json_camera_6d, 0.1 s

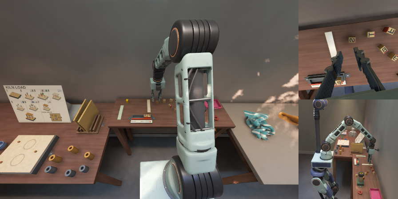R 55 -7 793, 0 69 73, 99 -10 10, 34. Base. Camera 659, 0 -68 -73
{"arm": {"position": [0.055, -0.007, 0.793], "rotation": [-0.138, -0.721, 0.679, 0.990, -0.098, 0.098], "gripper": 0.034}, "base": [0.000, 0.000, 0.000]}

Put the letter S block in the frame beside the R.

{"arm": {"position": [0.067, -0.018, 0.807], "rotation": [0.053, -0.733, 0.678, 0.999, 0.042, -0.033], "gripper": 0.034}, "base": [0.000, 0.000, 0.000]}
